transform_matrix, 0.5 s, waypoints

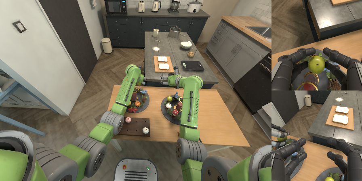R 657 -194 1087, 77 28 -58, 34 -94 0, 45, tips 18 -30 146, 18 31 146, -18 32 147, -18 -31 146. L 711 -3 996, 54 -18 -83, -32 -95 0, 15, tips 18 20 145, 18 -10 143, -18 -26 147, -18 26 147. Base. Head 3 50. Camera 111 3 1597, 63 3 -77, 5 -100 0
right matrix: 0.544 0.341 0.767 0.657 0.195 -0.940 0.279 -0.194 0.816 -0.003 -0.578 1.087; gripper: 0.045; thumb: 0.018 -0.030 0.146; index: 0.018 0.031 0.146; middle: -0.018 0.032 0.147; ring: -0.018 -0.031 0.146
left matrix: 0.781 -0.320 0.536 0.711 -0.265 -0.948 -0.179 -0.003 0.565 -0.002 -0.825 0.996; gripper: 0.015; thumb: 0.018 0.020 0.145; index: 0.018 -0.010 0.143; middle: -0.018 -0.026 0.147; ring: -0.018 0.026 0.147
base: 0.000 0.000 0.000
head: 0.050 0.881

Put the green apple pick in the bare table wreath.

right matrix: 0.544 0.341 0.766 0.657 0.196 -0.940 0.280 -0.194 0.816 -0.002 -0.578 1.087; gripper: 0.046; thumb: 0.018 -0.031 0.146
left matrix: 0.771 -0.341 0.537 0.739 -0.283 -0.940 -0.191 0.002 0.571 -0.004 -0.821 0.943; gripper: 0.014; index: 0.018 -0.009 0.142; middle: -0.018 -0.012 0.143; ring: -0.018 0.011 0.143
